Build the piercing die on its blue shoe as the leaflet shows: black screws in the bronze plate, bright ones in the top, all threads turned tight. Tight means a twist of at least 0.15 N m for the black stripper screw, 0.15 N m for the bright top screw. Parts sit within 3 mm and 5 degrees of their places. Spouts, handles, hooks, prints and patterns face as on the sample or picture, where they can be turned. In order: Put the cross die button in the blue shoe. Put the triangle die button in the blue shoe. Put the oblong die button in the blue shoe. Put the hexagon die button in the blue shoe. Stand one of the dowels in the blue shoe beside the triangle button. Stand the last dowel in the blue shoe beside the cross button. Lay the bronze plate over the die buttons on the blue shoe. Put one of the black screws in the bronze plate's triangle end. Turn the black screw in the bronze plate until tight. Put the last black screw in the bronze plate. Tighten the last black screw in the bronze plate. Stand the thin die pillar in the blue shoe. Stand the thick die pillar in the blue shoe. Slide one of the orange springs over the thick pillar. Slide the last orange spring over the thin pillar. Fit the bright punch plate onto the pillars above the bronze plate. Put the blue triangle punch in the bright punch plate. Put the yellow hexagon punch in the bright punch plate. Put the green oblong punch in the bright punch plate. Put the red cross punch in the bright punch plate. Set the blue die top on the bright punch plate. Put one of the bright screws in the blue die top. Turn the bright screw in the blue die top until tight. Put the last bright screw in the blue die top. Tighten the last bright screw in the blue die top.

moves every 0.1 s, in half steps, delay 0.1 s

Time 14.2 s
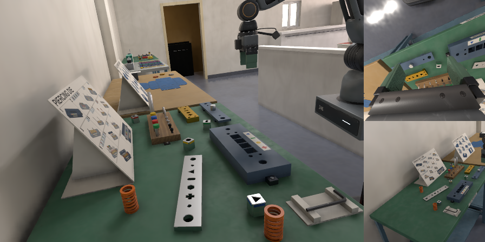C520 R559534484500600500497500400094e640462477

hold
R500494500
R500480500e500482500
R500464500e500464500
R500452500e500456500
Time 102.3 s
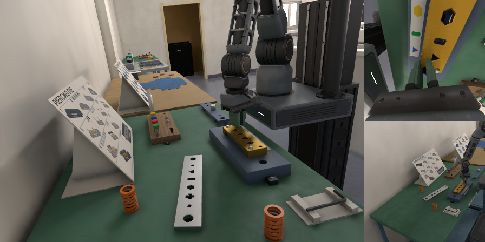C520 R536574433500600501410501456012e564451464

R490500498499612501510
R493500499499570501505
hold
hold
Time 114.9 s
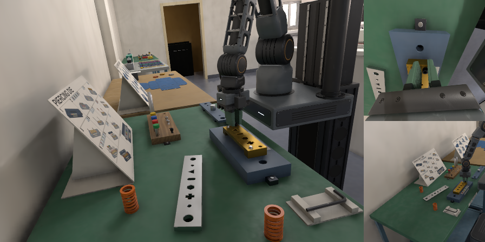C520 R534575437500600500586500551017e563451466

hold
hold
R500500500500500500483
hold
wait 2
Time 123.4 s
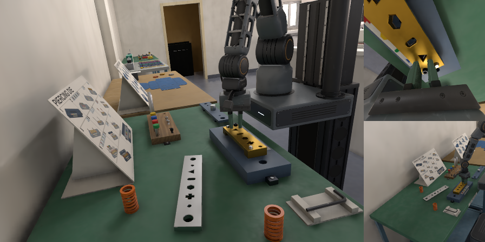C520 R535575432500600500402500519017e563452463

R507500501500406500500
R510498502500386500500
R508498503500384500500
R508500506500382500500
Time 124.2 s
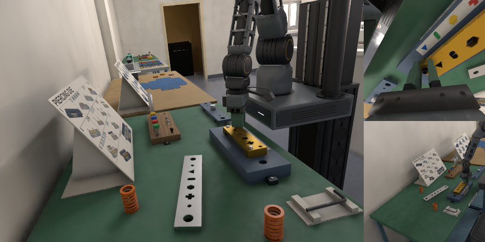C520 R537575434500600500469500405017e564451464

R497500508500382500500
R496500510500382500500
R494500508500382500500
R493500507500382500500
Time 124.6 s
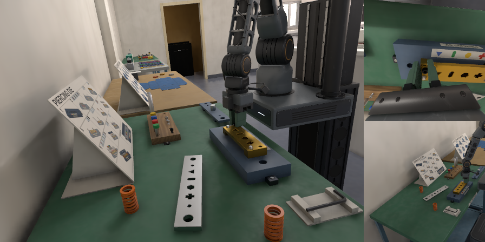C520 R537575436500600500554500416017e564451465

R491500506500382500500
R490500504500382500500
R490500501500380500500
R490500498501380501500
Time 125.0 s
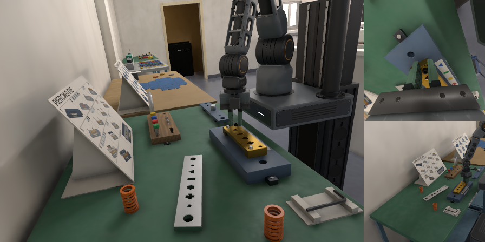C520 R535575437500600500599500489017e564451466

R492500497501390501483
R494500497500432500500
R499500499500476500500
R500500500
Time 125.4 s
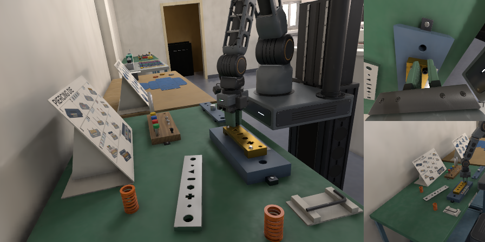C520 R534575437500600500581500559017e563451465

hold
hold
R500500500500508500500
R504500501500548500500
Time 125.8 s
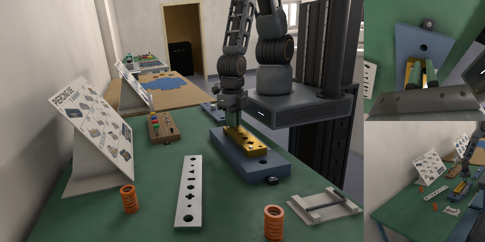C520 R534575437500600500580500560012e563451465

R507500504500594500500
R510500502500614500500
R508500500500616500500
R509500497500618500500
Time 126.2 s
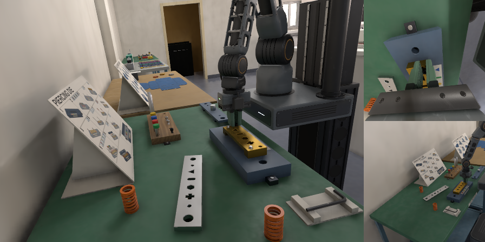C520 R535575437500600501600500507012e563451466

R509500494500620500500
R507500493500618500500
R506500492500618500500
R504500490499618501500
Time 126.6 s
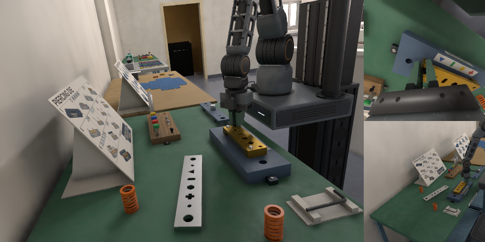C520 R537575436500600501569500427012e564451465

R502500490499618501500
R500500489500618500500
R497500489500620500500
R496500490500618500500
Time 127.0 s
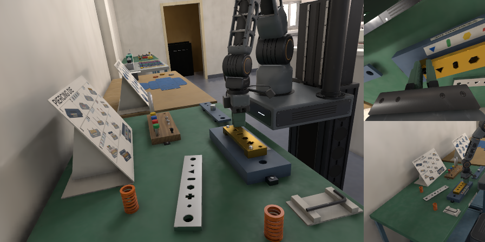C520 R538575434500600501476501403012e564451464

R494500491500618500500
R492500494500618500500
R490500496499618501500
R489500497500618500500
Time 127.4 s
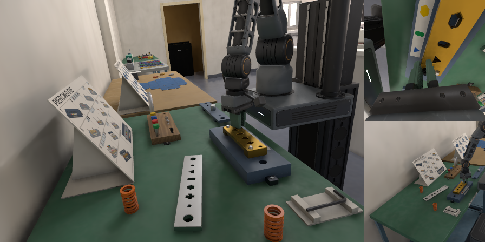C520 R536576433500600501415501447012e564452463

R490500498500610500510
R494500500500570500506
R497500500
hold
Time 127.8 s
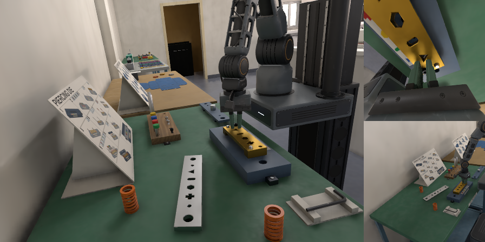C520 R535576432501600500402501518014e563452463

R500500500501492501500
R504500501500456500500
R508500500500416500500
R508500503500398500500
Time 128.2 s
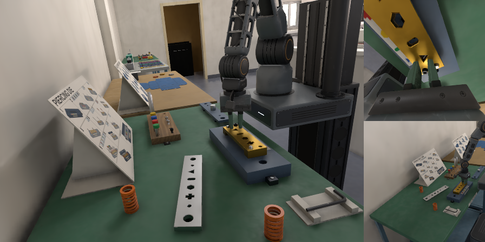C520 R535576432500600501400500506018e563452463

R508500503500394500500
R507498504500394500500
R507498507500394500500
R506500509500394500500
